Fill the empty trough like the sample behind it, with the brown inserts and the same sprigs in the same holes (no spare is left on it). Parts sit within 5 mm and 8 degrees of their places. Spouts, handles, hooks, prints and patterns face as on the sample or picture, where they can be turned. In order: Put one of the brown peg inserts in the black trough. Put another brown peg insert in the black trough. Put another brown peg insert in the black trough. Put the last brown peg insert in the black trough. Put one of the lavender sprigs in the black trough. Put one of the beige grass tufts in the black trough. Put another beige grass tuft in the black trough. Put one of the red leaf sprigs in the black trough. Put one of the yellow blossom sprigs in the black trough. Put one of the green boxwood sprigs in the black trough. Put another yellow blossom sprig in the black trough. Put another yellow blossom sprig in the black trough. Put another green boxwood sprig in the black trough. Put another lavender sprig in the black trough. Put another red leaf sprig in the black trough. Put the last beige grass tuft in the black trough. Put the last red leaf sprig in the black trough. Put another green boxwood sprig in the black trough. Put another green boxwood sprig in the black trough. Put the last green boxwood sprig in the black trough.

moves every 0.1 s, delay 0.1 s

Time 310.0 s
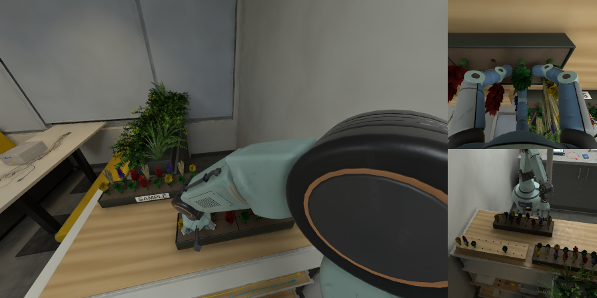C533 R476637330495595529406485531039t500472646i524514645m476514645e529520269

Rm498501500
hold
R500499500
R500491500
R500480501
R501466502t500499500i501501500
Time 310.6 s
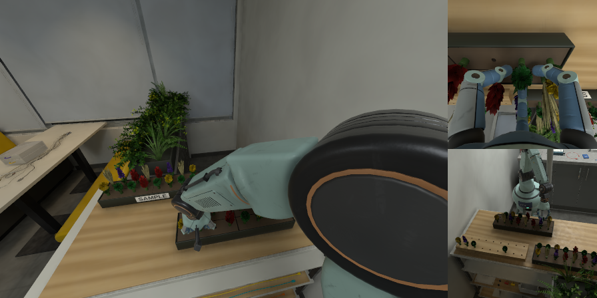C533 R476635330495595529406485531040t500472646i524514645m475514645e530520268

R502456505t500496501i504502501m498501501
R506453514i504502501m497502501
R510458524t500497501
R515472536t500498500i502501500
R518486545
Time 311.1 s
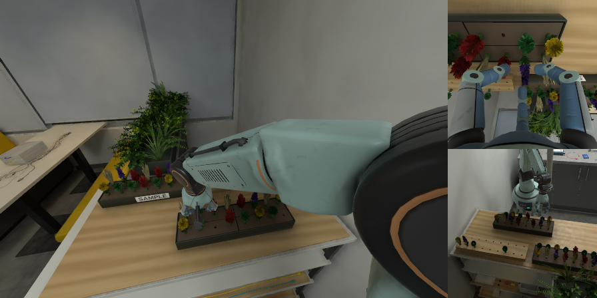C533 R478614336494595529406485531047t500468646i527516646m472516646e537516262

R520499549i501500500
R520507549
R521510549501500500500
R521510549
R520510549
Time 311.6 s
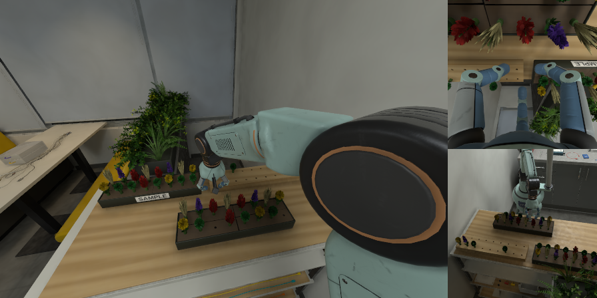C533 R489613362494596529406485531049t500467646i528516646m472516646e534521274

R520511549
R520511549
R520511548
R520510549
R520510548501499500500
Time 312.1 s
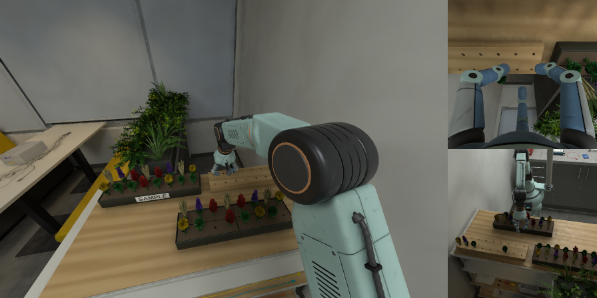C533 R500618389495596529406485531049t500467646i528516646m472516646e533533293

R521511549
R520511547
R518511543
R514511535502500500500
R509512522
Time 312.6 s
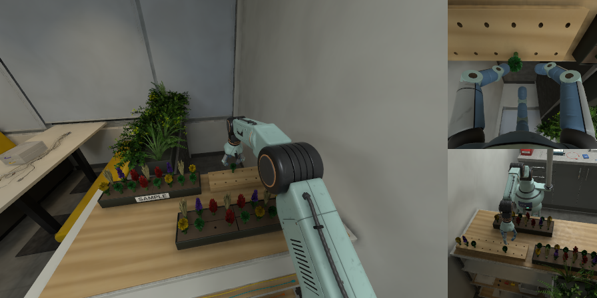C533 R510624414494596529406485530049t500467646i528516646m472516646e534553312

R503512509
R501507503
hold
R500500500
hold
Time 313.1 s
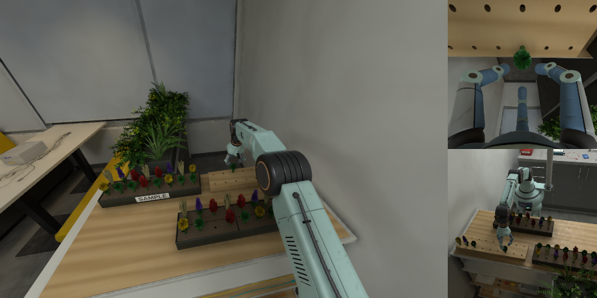C533 R513629421494595531406485530049t500467646i528516646m472516646e535560317

hold
hold
R500506500
R500513499
R500518499
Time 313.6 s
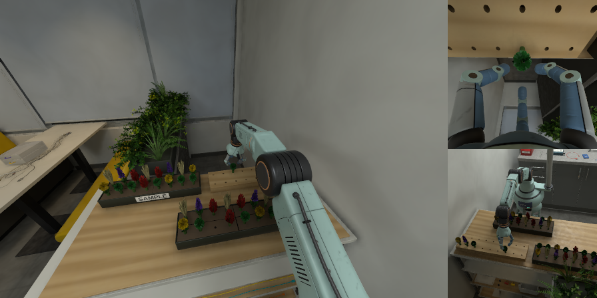C533 R513630421494595531406485530049t500467646i528516646m472516646e535560317

R500520500t500504500i496498500m503498500
R500517500
R500511500t500501500i499499500m501499500
R500505500t500504499i495497498m506497498
Rt500501500i498499500m502499500
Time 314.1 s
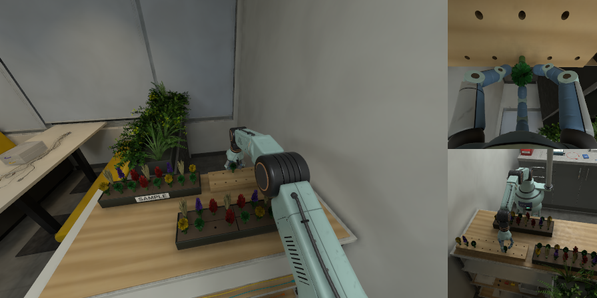C533 R513639420494595531406485530043t500470646i525515646m474515646e535562318

Rt500505499i494497499m506497499
Rt500503501i499499501m501499501
Rt500503501i497499501m503498501
Rt500501499i498499499m502499499
Rt500504498i493496497m507496497
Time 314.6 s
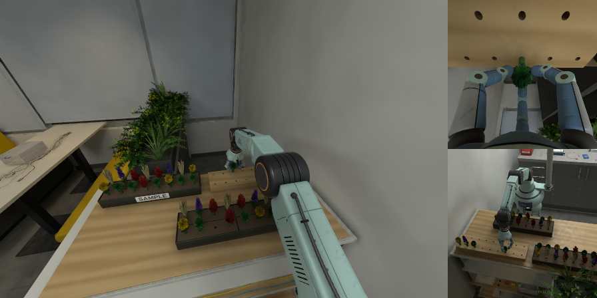C533 R513639420494595531406485530036t500474647i522513647m478513647e535562318

hold
Rt500506498i492495497m507496497
hold
hold
R500492500i493497498
R500483500
